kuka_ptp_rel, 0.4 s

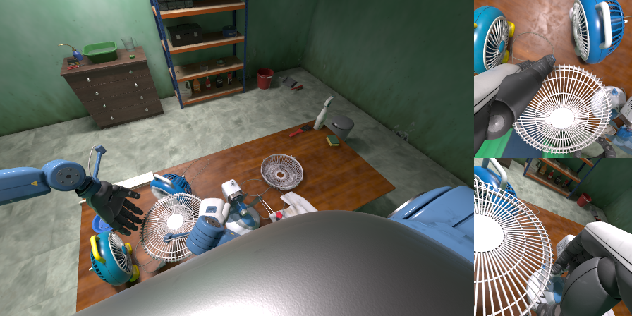R joints -7 12 -45 128 -32 -99 62, 443 -63 321, 0 0 -100, 90 -43 1, 34, tips 17 28 177, 20 106 178, 9 61 103, -14 57 92, -30 56 83. L joints 94 49 -124 112 -73 46 -67, 545 111 442, -38 -80 -46, -21 -41 89, 42, tips 79 -148 106, 38 -204 138, 6 -217 146, -25 -206 138, -56 -174 121. Torso joints 747. Camera 128 -30 1096, 58 -27 -77, -42 -91 0

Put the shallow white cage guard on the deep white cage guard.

R: PTP_REL {A1 4.72, A2 -1.23, A3 1.23, A4 4.58, A5 2.56, A6 -6.65, A7 -6.07}
R: GRIP(32.7)
L: PTP_REL {A1 4.80, A2 1.44, A3 1.64, A4 1.32, A5 4.45, A6 3.52, A7 1.31}
L: GRIP(26.9)
L: SET_middle({middle_x 0.4, middle_y 0.5, middle_z -0.9})
SET_torso({t1 -2.8})
